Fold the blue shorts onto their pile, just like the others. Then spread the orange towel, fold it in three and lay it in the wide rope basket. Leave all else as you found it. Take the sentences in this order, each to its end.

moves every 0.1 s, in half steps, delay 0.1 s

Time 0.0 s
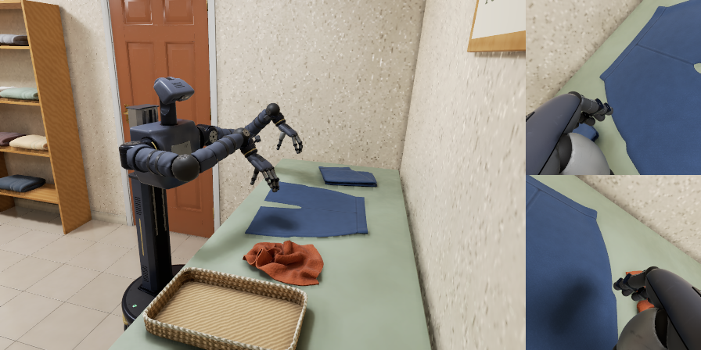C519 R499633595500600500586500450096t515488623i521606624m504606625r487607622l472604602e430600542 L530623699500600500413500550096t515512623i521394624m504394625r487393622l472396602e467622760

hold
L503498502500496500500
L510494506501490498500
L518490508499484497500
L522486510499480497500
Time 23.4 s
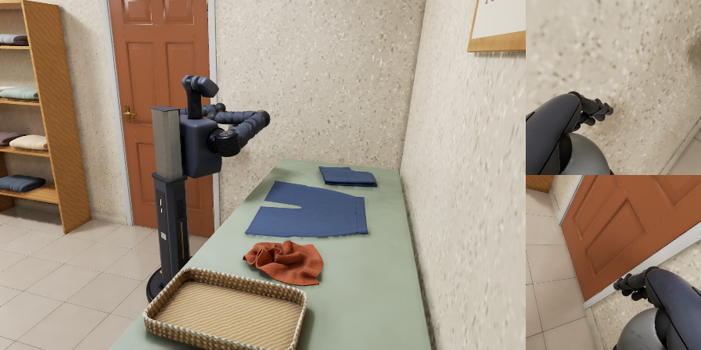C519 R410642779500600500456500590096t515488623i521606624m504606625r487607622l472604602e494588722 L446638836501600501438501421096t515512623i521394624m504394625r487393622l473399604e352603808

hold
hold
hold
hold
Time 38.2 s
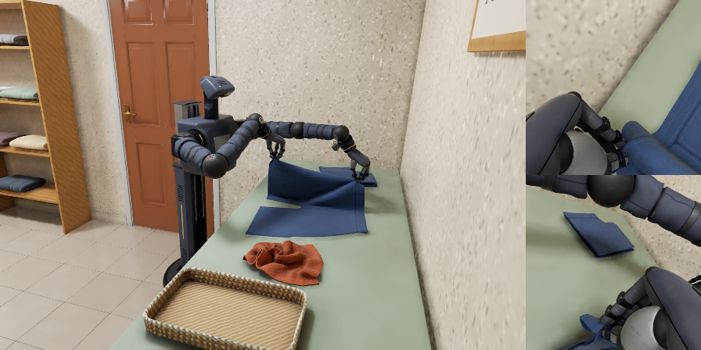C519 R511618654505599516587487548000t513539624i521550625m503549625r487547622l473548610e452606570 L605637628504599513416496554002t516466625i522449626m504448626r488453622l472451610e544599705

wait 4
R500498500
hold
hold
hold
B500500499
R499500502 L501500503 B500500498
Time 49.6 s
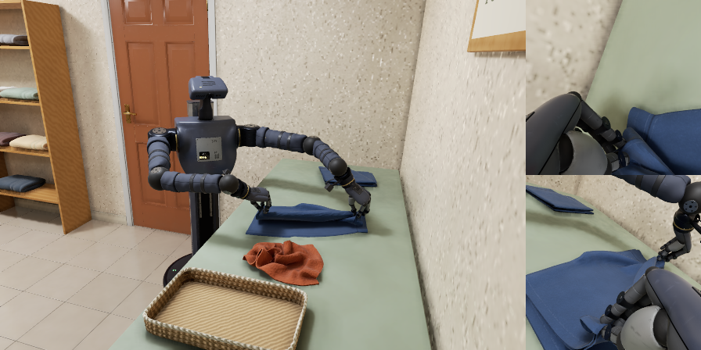C519 R497654583518591537590470531000t513539624i521550625m503550625r487547622l473548610e395625584 L596660583515593532423490564002t517466625i522449626m504449626r488453622l472451610e556608663

R492522477509504496500 L496514486515510490500
R492522477509504496500e500512504 L497516485517510491500
R491522476510504494500e500512504 L498516483518512489500
R489524475510504494500 L497516482518512489500
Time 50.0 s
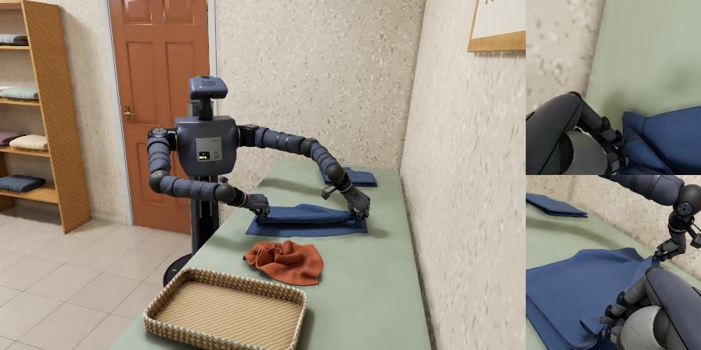C519 R495659578521588543590465527000t513539624i521550625m502550626r487547622l473548610e395629585 L596663580523588542427487567002t517466625i522449626m504449626r488453622l472451610e552609656

R490524478509504496500 L496516484517510491500
R491522479509504496500 L498516487515510490500
R491520479507504495500 L500516488515510490500
R492518482506502497500 L499514490513508494500
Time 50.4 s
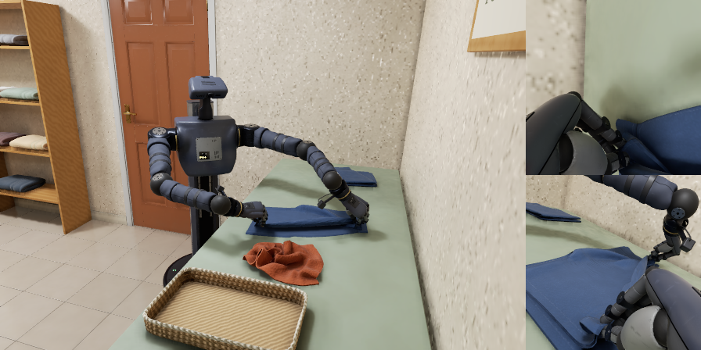C519 R494663574526584548589460521000t513539624i521550625m502551626r487547622l473548610e396632586 L595666577532580550432483571002t517466625i522449626m504449626r488453622l472451610e547611648

R493516484505502499500 L500510493510508494500
R494508490 L502506497506506494500
L503502499502502497500
R497500498
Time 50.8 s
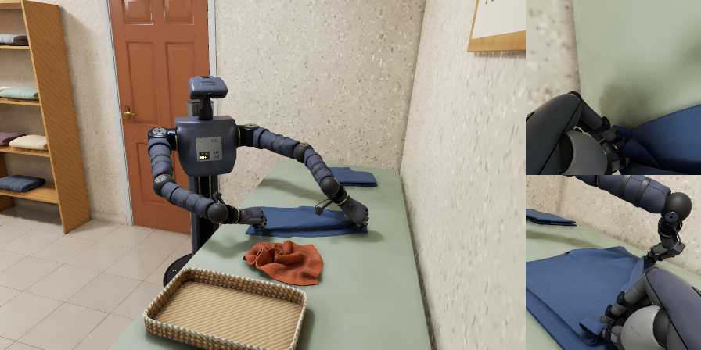C519 R493666571529581551588457518000t513539624i521550625m502551626r487547622l473548610e398634588 L595668575539575554435480573002t517466625i522449626m504449625r488453622l472451610e544612644

hold
hold
hold
R495500501 L505500503
R492498502 L507500504
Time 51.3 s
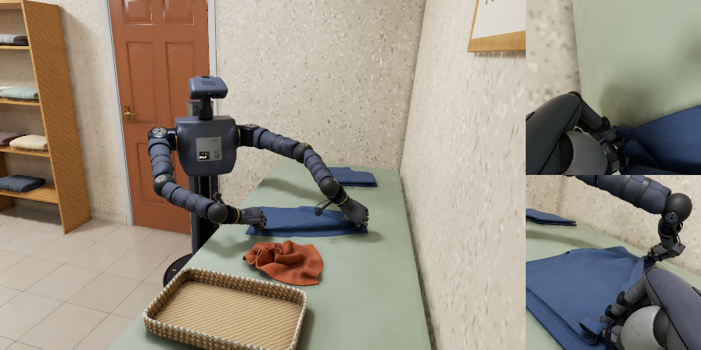C519 R493667571529581551588457518000t513539624i521550625m502551626r487547622l473548610e398634588 L595668575539574555435481573002t517466625i522449626m504449625r488453622l472451610e543612644

R488498505 L511498504
R487498506 L513498505
R487500506 L512498507
R485500505 L512498507
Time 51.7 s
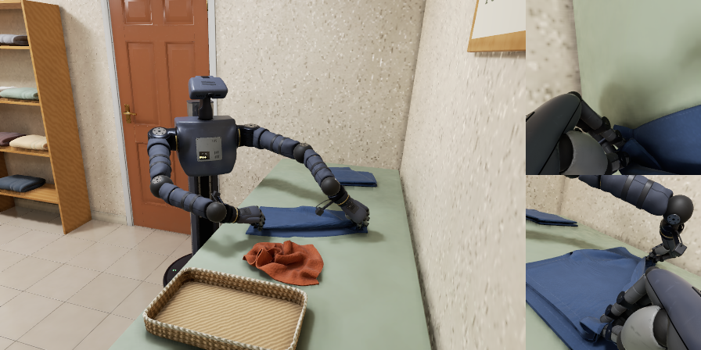C519 R491666572529581551588457519000t512540624i521550626m502553627r487547622l473548610e395635587 L596668576539574555435480573002t517466625i522449626m504449625r488453622l472451610e544612644

R485500505 L513498505
R488500505 L513498505
hold
hold
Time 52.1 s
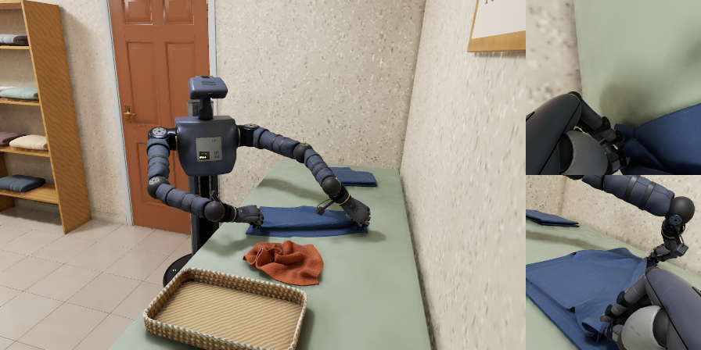C519 R490666574529581551588457519000t511542623i521550626m502555628r487547622l473548610e392636587 L597668576539574555435480573002t518466625i522449626m504450625r488453622l472451610e544612644

Rt508528486
hold
R493500496
R496500491 L505498503
R499500486 L503498499
R502500485 L501498498
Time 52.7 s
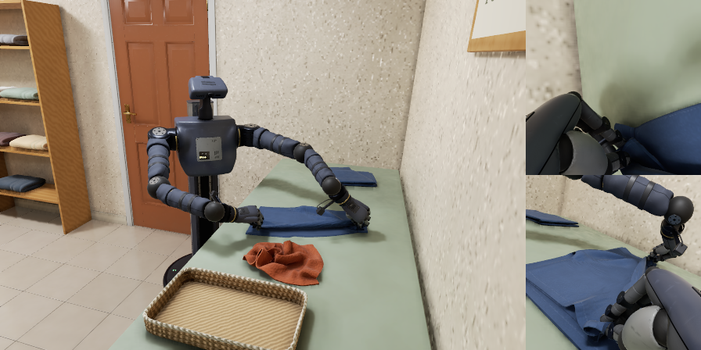C519 R490666573529581551588457519000t510543623i521550626m502555628r487547622l473548610e392636587 L597668576539574555435480573002t518466625i522449626m504450625r488453622l472451610e544612644

R502500485 L499500497
L498500499
hold
hold
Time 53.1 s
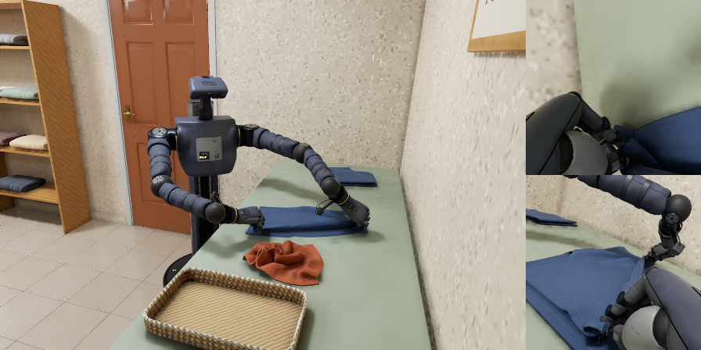C519 R491666571529581551588457519000t510542623i521550626m502555628r487547622l473548610e395634587 L596668575539574555435481573002t518466625i522449626m504450625r488453622l472451610e543612644

hold
Rt508523489i499484493m503489494r500503500l499503500 Lt501469487i498516493m500505497r500497500l500498500
Rt506504497i500501499m502502497r499511501l496513501 Lt499487495i499500499m500492500r499487501l498490501
Rt505482501i501520501m501514498r499529502l498523501 Lt498510499i501479501m500481501r499476502l498477501
R497498498t506473502i502525501m501517499r499527500l500526500 Lt498520500i503480500m500478501r499470501l500476500
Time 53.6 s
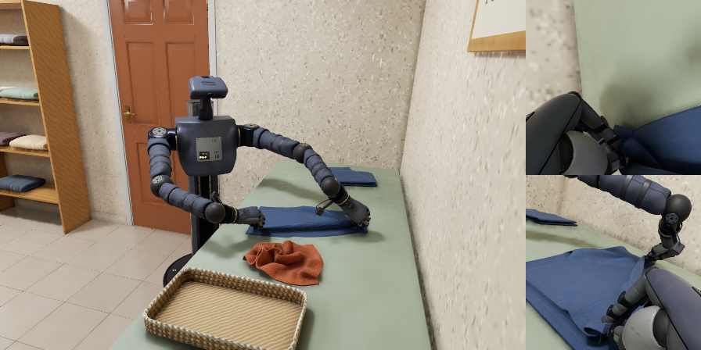C519 R491666571529581551588457518000t509542622i519552626m504558627r487554622l470556610e395634587 L596668575539574555435481573004t518464625i519446626m504446625r487446622l471445610e543612644

R498498499500500500500t505471502i501523500m501515498r501519499 Lt497523500i502476498m500483499r501481499
Rt501485501i500513499m501512499r501508498l502510499 Lt498516499i500487498m500488499r501491498l501492499
R500500500t500496500i500505499r501503499l501505499 Lt499505499i500494499r501498498l501494499
Rm500503500 Lt500499500
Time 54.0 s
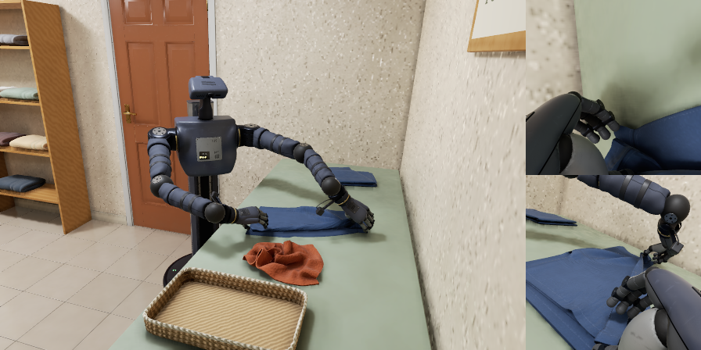C519 R490666570529581551588457518047t515514625i521577626m504576625r487578622l472578610e395634587 L596668576539574554435481573048t515486624i521422625m504424625r487423622l471424610e544612644

Lr500499500
hold
hold
hold
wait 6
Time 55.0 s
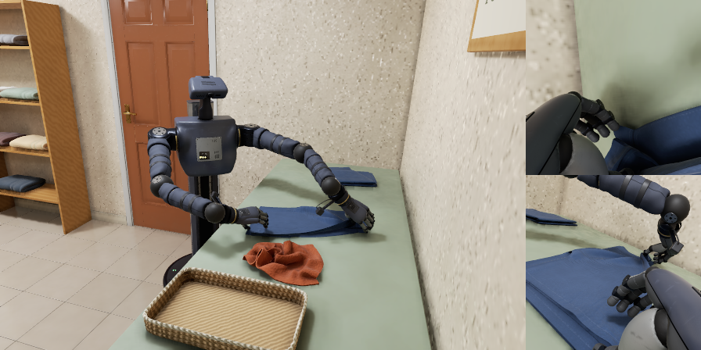C519 R490666570529581551588457518047t515515625i521578625m504578625r487578621l472580609e395634587 L596668576539574554435481573047t515484624i521422625m504422625r487422622l472420609e544612644

R500494500 L500494500499500502500
R499482497496500502500 L500482500495498504500
R500470496493500505500 L498470499489498507500
R500464496490500506500 L498462499486498508500
R500460496487500506500e490464485 L500458500485496510500
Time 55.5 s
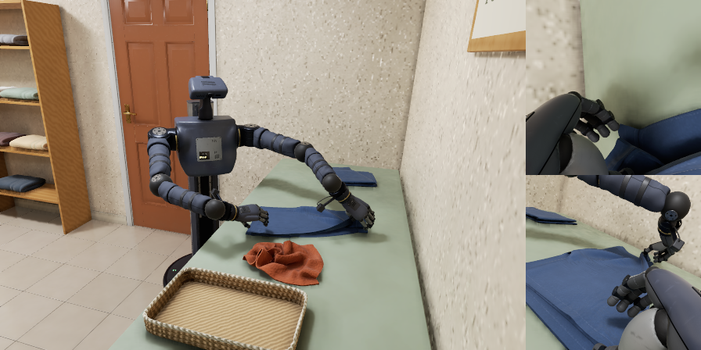C519 R490663570527583549589459519047t515515625i521578625m504578625r487578621l472580609e394632586 L596665575536578552435482573047t515484624i521422625m504422625r487422622l472420609e545611646

R500454493486500508500 L498454499484496512500
R500450493486500508500 L497452498483496513500
R500450493487500506500 L497452498481496512500
R500454493487500506500 L498452499481496512500
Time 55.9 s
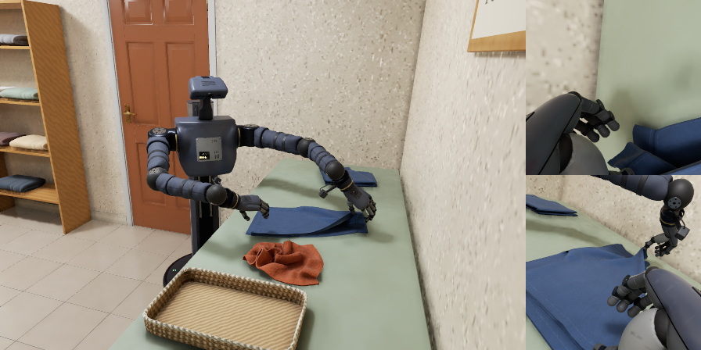C519 R490654568523589541591466523047t515515625i521578625m504578625r487578621l472580609e393624583 L595656574528586543434485574047t515484624i521422625m504422625r487422622l472420609e549607650

R500456496489500507500 L498456499484496512500
R500462496489500507500 L498462496488498509500
R500468496491500504500 L499468497489498507500
R499478497494500503500 L500480500492498507500
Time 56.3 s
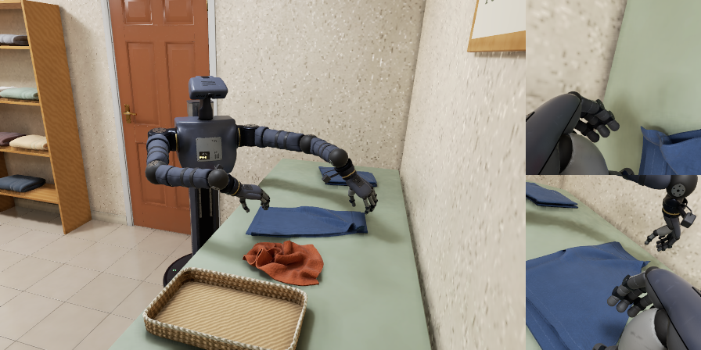C519 R490644566518593533593473526047t515515625i521578625m504578625r487578621l472580609e393617582 L595647574520592533433489574047t515484624i521422625m504422625r487422622l472420609e551604654

L500490500
R500498500
hold
hold
